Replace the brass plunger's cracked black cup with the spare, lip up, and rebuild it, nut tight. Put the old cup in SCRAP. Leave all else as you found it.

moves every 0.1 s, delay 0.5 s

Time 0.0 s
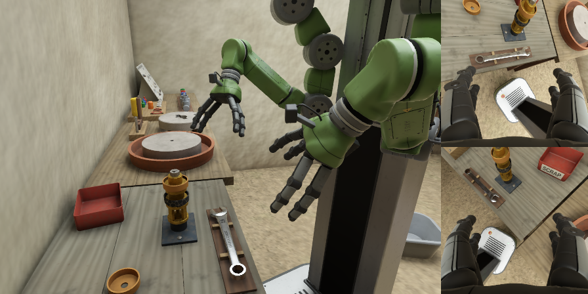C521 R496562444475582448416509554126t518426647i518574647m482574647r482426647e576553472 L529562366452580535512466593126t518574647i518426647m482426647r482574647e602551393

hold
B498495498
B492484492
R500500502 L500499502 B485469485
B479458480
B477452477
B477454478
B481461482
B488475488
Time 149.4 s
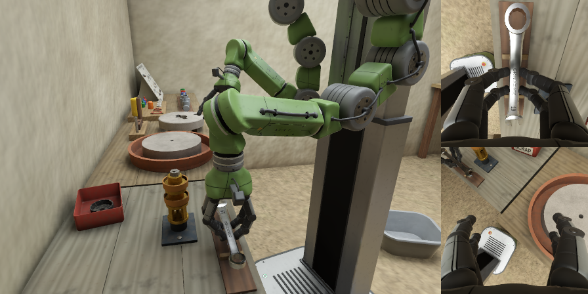C521 R497562483471582451421509561126t518426647i518574647m482574647r482426647e578554504 L503596372500600500402500482012t518514645i518486644m482485644r482514645e572538407

L491466487501483499500
L490473486500485500500
L491483487500488500500
L494499491500492500500
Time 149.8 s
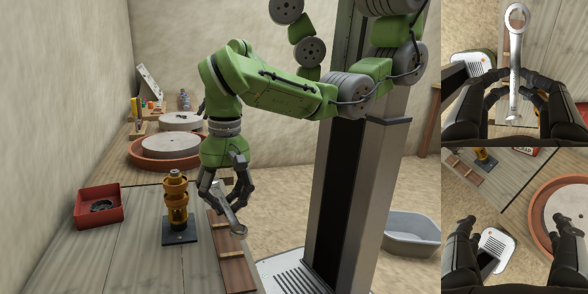C521 R497562483471582451421509561126t518426647i518574647m482574647r482426647e578554504 L501576369499600500405499469012t518514645i518486644m482485644r482514645e569530404

L498512496500495500500
L500516499
L500511500
L501505501
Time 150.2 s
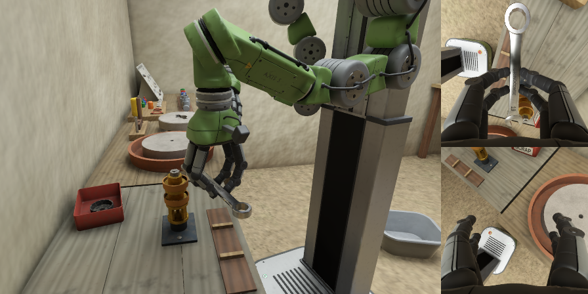C521 R497562483471582451421509561126t518426647i518574647m482574647r482426647e578554504 L497565364500600500413500450012t518514645i518486644m482485644r482514645e562523400

hold
L501499501
hold
hold
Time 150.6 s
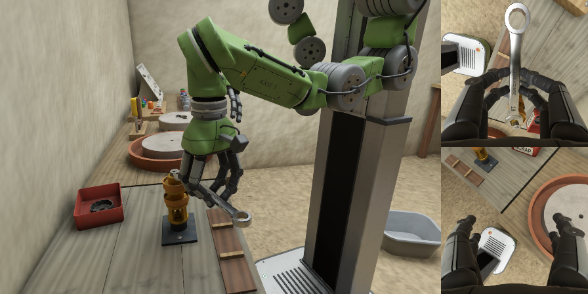C521 R497562483471582451421509561126t518426647i518574647m482574647r482426647e578554504 L495569361501600500418501443012t518514645i518486644m482485644r482514645e560525398

L500499501
L499498502500501500500
L497498503
L497498503
L497499504
L497499505
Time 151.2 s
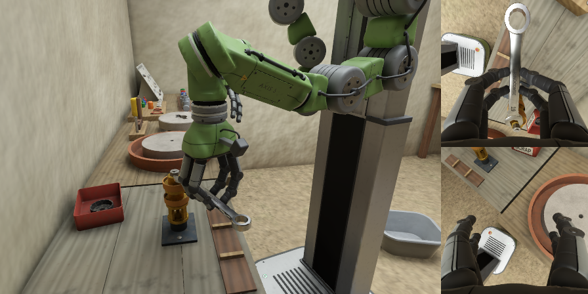C521 R497562483471582451421509561126t518426647i518574647m482574647r482426647e578554504 L495570361500600500418500443012t518514645i518486644m482485644r482514645e560526398

L497499504
L497498504
L497498504
L497499504
